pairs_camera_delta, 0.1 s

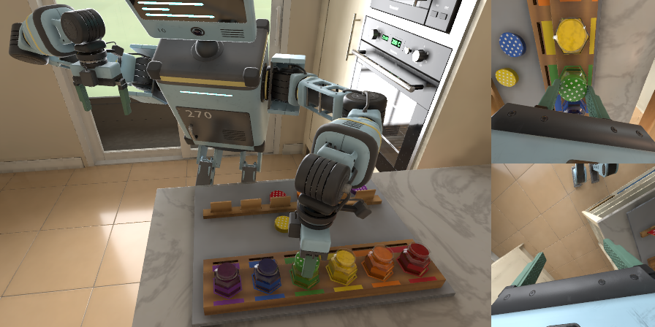R -381 -153 825, 0 82 58, 98 11 -16, 110. L 125 195 609, 0 82 58, -14 57 -81, 47. Base. Camera 608, 0 -82 -58

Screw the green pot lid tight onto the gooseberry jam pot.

L: position x=+0 y=+0 z=+0 rotation rx=+0.0 ry=+0.4 rz=+0.3 grip=+14 | base forward=+0 left=+0 turn_left=+0.0
